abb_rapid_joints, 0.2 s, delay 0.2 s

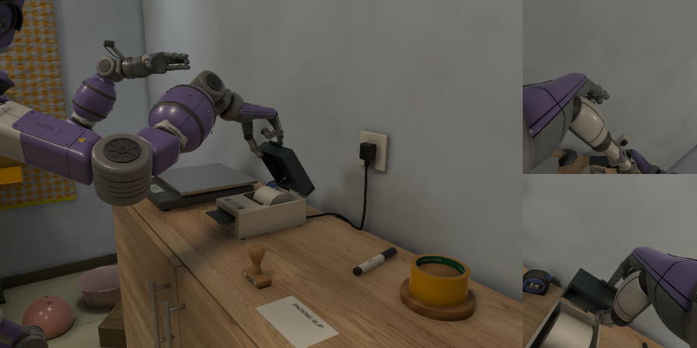R joints 91 42 -45 97 30 -69 41, 687 -219 1001, 38 -1 -93, 93 -1 38, 30, tips 15 16 125, 15 78 125, 6 44 74, -10 40 66. L joints 71 32 3 109 81 -60 59, 566 151 1205, 12 -99 -8, -97 -11 -20, 96, tips 15 12 123, 21 -106 124, 4 -106 125, -13 -107 122. Torso joints 374. Camera 157 -1082 1200, 49 83 -26, 86 -51 -1
T_ROB_R: MoveAbsJ [90.5,41.8,-44.9,96.7,30.4,-69.0,40.6], vmax, fine, tool0;
T_ROB_R: g_MoveTo 29.5;
T_ROB_R: Set_thumb [15.1,16.2,124.6];
T_ROB_R: Set_index [15.1,77.7,125.4];
T_ROB_R: Set_middle [6.0,43.7,74.4];
T_ROB_R: Set_ring [-9.9,40.4,65.9];
T_ROB_L: MoveAbsJ [71.1,31.8,2.6,109.0,81.1,-59.9,58.9], vmax, fine, tool0;
T_ROB_L: g_MoveTo 96.0;
T_ROB_L: Set_thumb [15.0,12.0,123.1];
T_ROB_L: Set_index [21.1,-105.6,124.2];
T_ROB_L: Set_middle [3.9,-106.2,125.3];
T_ROB_L: Set_ring [-12.6,-106.9,121.5];
Set_torso [374.1];

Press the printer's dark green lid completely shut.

T_ROB_R: MoveAbsJ [81.6,46.6,-44.5,106.1,25.2,-66.5,47.0], vmax, fine, tool0;
T_ROB_R: g_MoveTo 29.1;
T_ROB_R: Set_thumb [15.2,15.9,124.6];
T_ROB_R: Set_index [15.1,77.3,125.4];
T_ROB_R: Set_middle [6.0,43.8,73.9];
T_ROB_R: Set_ring [-9.9,40.4,66.0];
T_ROB_L: MoveAbsJ [71.0,31.8,2.6,109.0,81.1,-59.9,58.8], vmax, fine, tool0;
